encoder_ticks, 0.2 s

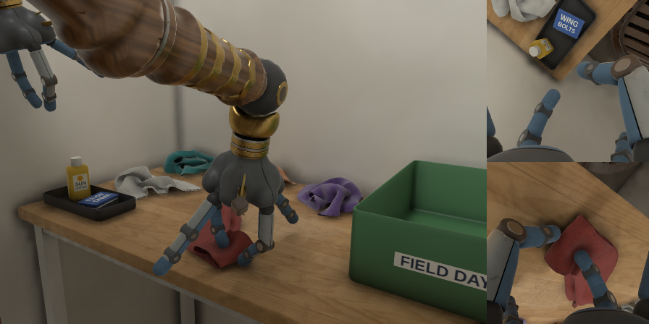R joints 5 -22 -9 98 9 -72 -71, 361 -133 24, 6 20 -98, 29 93 21, 36, tips 0 -28 178, 144 0 160, 0 28 179, -146 0 157. L joints -3 -38 11 139 9 -86 75, 319 300 257, 26 0 -97, -17 -98 -4, 41, tips 0 30 179, 146 0 158, 0 -30 179, -144 0 160. Torso joints 692. Base. Camera -181 -481 339, 83 50 -25, 52 -86 0
2102,1801,1944,3158,2145,1230,1237,36,0,-28,178,144,0,160,0,28,179,-146,0,157,2014,1610,2178,3625,2146,1072,2905,41,0,30,179,146,0,158,0,-30,179,-144,0,160,692,0,0,2048

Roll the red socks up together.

2101,1803,1940,3154,2142,1231,1243,26,0,-24,178,147,0,157,0,23,179,-146,0,158,2014,1611,2178,3625,2146,1072,2905,40,0,30,179,146,0,158,0,-30,179,-147,0,157,692,0,0,2048
